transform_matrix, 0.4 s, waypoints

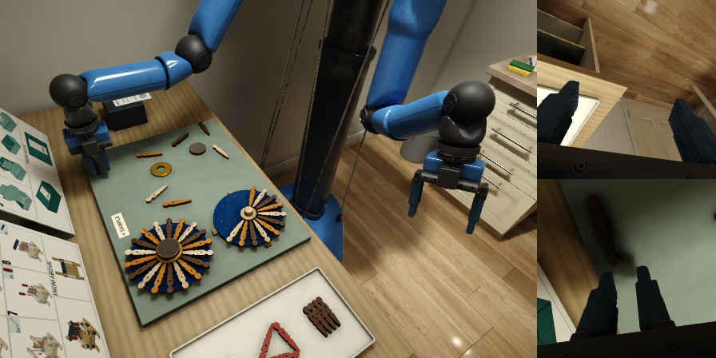R 616 -300 56, 0 0 -100, -91 41 0, 23. L 325 460 201, 29 29 -91, -4 96 29, 94. Base. Camera 873 402 693, -59 -38 -72, -61 79 8
right matrix: -0.411 -0.912 0.000 0.616 -0.912 0.411 0.001 -0.300 -0.001 0.001 -1.000 0.056; gripper: 0.023
left matrix: -0.957 -0.042 0.286 0.325 0.044 0.957 0.287 0.460 -0.286 0.288 -0.914 0.201; gripper: 0.094
base: 0.000 0.000 0.000

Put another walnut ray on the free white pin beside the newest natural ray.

right matrix: -0.344 -0.939 0.006 0.619 -0.939 0.344 0.002 -0.321 -0.004 -0.004 -1.000 0.047
left matrix: -0.957 -0.042 0.286 0.325 0.044 0.957 0.287 0.461 -0.286 0.288 -0.914 0.201
